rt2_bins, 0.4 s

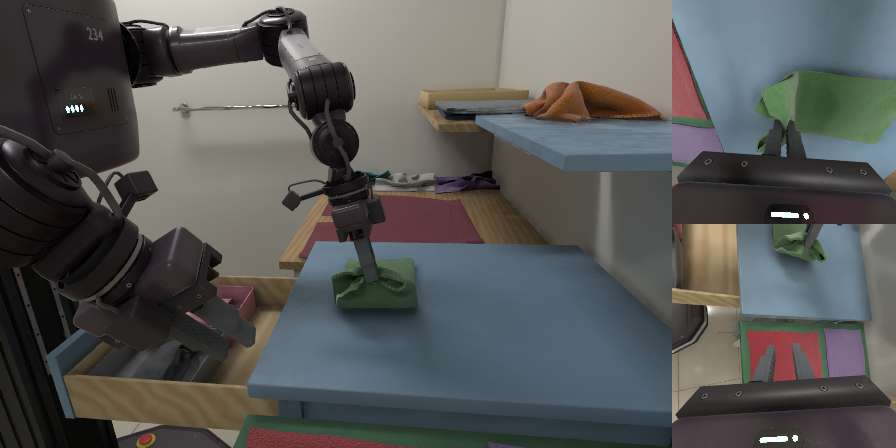R 429 -263 278, 45 43 -78, 87 0 50, 24. L 550 5 223, 26 -7 -96, 0 100 -7, 6. Base. Camera 585 -579 510, -14 93 -33, 99 14 -4

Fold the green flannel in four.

0 128 128 128 128 128 128 200 128 152 137 103 127 128 244 128 128 128
